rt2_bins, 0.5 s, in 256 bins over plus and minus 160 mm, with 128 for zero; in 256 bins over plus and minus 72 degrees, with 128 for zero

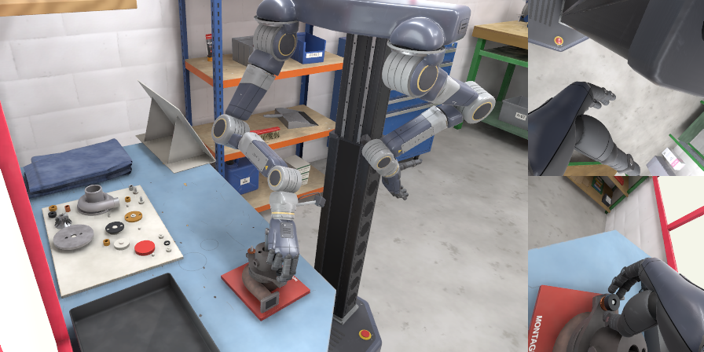R 402 109 103, 16 -12 -98, 60 80 1, 26, tips 15 26 124, 23 68 125, 6 67 125, -10 40 63, -22 39 56. L -148 185 191, -91 39 -14, -2 29 96, 96, tips 15 12 123, 21 -106 124, 4 -106 125, -13 -107 122, -28 -104 102. Base. Camera 1070 609 869, -66 -56 -50, -66 75 3

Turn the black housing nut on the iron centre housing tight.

0 128 128 128 128 128 128 206 128 131 128 128 124 128 128 125 128 128 128 130 128 128 130 128 128 128 128 128 128 0 128 128 128 128 128 128 128 128 128 128 128 128 128 128 128 128 128 128
